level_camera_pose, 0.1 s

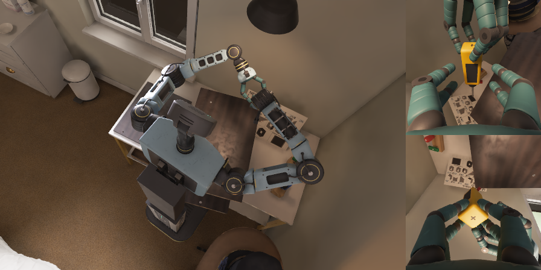R 352 1011 604, 29 86 42, -92 13 36, 12, tips 19 -14 129, 19 14 130, -19 20 130, -19 -20 130. L 334 1026 663, 53 46 -71, -84 43 -34, 62, tips 18 39 131, 19 -39 131, -19 -38 131, -19 39 131. Base. Camera 2448, 7 91 40, 100 -8 0
R588753401529586542408513536012t500500500i500500500m500500500r500500500 L584757416553546429416543466062t500500500i500500500m500500500r500500500 B500500500

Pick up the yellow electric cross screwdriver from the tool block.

R588753401529586542408513536000t498532480i502452451m502450455r502552455 L587759412553547429416543466062m500499500r500501500
